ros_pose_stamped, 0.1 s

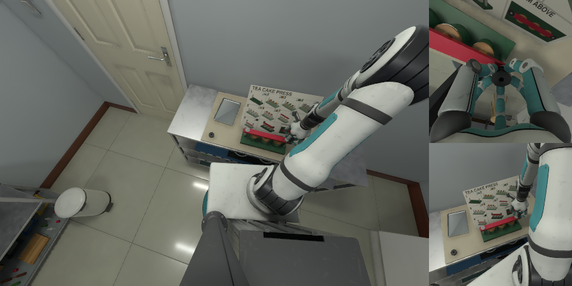R 398 -245 148, 0 0 -100, -64 -77 0, 32, tips 0 -22 146, 23 -7 146, 15 21 146, -15 20 146, -22 -6 146. Base. Camera 1 189 920, 40 2 -91, 6 -100 0
pose: {position: {x: 0.3982, y: -0.2448, z: 0.1476}, orientation: {x: -0.941, y: 0.338, z: 0.002, w: 0.001}}
gripper: {position: 0.0322}
thumb: {thumb_x: 0.0000, thumb_y: -0.0217, thumb_z: 0.1459}
index: {index_x: 0.0233, index_y: -0.0073, index_z: 0.1457}
middle: {middle_x: 0.0147, middle_y: 0.0208, middle_z: 0.1462}
ring: {ring_x: -0.0147, ring_y: 0.0203, ring_z: 0.1462}
little: {little_x: -0.0221, little_y: -0.0064, little_z: 0.1461}
base: {forward: 0.0000, left: 0.0000, turn_left: 0.000}

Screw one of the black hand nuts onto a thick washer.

pose: {position: {x: 0.4001, y: -0.2461, z: 0.1479}, orientation: {x: -0.838, y: 0.545, z: -0.003, w: -0.001}}
gripper: {position: 0.0174}
thumb: {thumb_x: 0.0000, thumb_y: -0.0072, thumb_z: 0.1390}
index: {index_x: 0.0043, index_y: 0.0032, index_z: 0.1339}
middle: {middle_x: 0.0010, middle_y: 0.0005, middle_z: 0.1324}
ring: {ring_x: 0.0007, ring_y: 0.0022, ring_z: 0.1337}
little: {little_x: -0.0003, little_y: -0.0018, little_z: 0.1333}
